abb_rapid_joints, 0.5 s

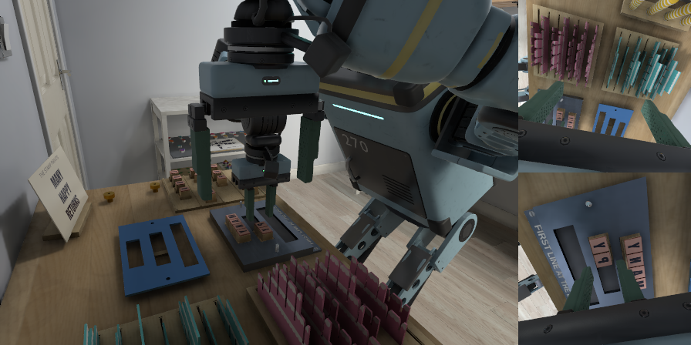R joints 138 4 -107 93 -75 75 -2, 459 47 53, 0 -1 -100, 100 -6 0, 34. L joints 142 37 -86 69 99 -111 121, 596 294 255, 0 1 -100, 100 -5 0, 110. Torso joints 331. Base. Camera 752 587 398, -44 -82 -38, -89 46 3
T_ROB_R: MoveAbsJ [138.0,3.8,-106.7,92.7,-74.7,74.6,-2.2], vmax, fine, tool0;
T_ROB_R: g_MoveTo 34.0;
T_ROB_L: MoveAbsJ [141.7,37.1,-85.6,69.3,98.9,-110.7,121.4], vmax, fine, tool0;
T_ROB_L: g_MoveTo 110.0;
Set_torso [330.6];
Set_base [0.0,0.0,0.0];

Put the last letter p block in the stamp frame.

T_ROB_R: MoveAbsJ [141.1,22.4,-109.3,109.2,-76.5,73.8,-4.1], vmax, fine, tool0;
T_ROB_L: MoveAbsJ [141.5,37.2,-85.6,69.4,98.8,-110.6,121.4], vmax, fine, tool0;
Set_torso [331.5];
Set_base [-0.2,-0.2,0.0];
